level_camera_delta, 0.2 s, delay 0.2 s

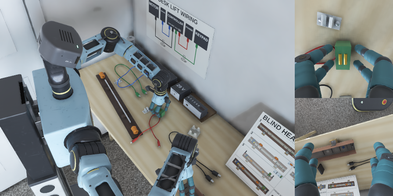R 111 949 496, 0 100 0, -37 0 93, 112, tips 19 -66 131, 19 66 131, -19 66 131, -19 -66 131. L 62 1115 981, 0 100 0, 65 0 76, 41, tips 19 28 131, 19 -29 131, -19 -29 131, -19 29 131. Base. Camera 1142, 0 72 69, 100 0 0

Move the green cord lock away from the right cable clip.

R500500500i500500500m500500500r500500500 L500500500500500500486t500493500i500507500m500507500r500493500 B500500500
